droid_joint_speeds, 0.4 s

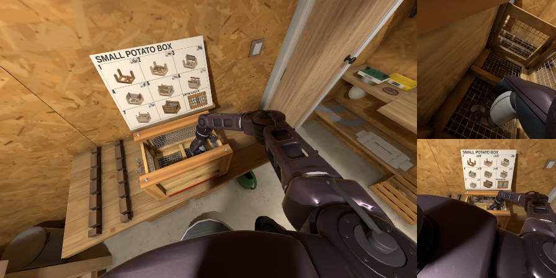R joints 69 20 -104 63 110 -61 -57, 460 -47 78, -23 -28 -93, -13 96 -25, 10, tips 12 23 105, 13 55 106, 5 36 62, -8 34 56, -18 33 50. Torso joints 871. Base. Head -11 54. Camera 123 -16 702, 57 -11 -81, -20 -98 0

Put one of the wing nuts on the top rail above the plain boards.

[-0.04, -0.01, 0.01, -0.06, 0.00, 0.01, -0.03, 0.88, 0.000, 0.000, 0.000, 0.000, 0.000, 0.000, 0.000, 0.000, 0.000, 0.000, 0.000, 0.000, 0.000, 0.000, 0.000, 0.000, 0.000, 0.000, 0.000, 0.00, 0.00]
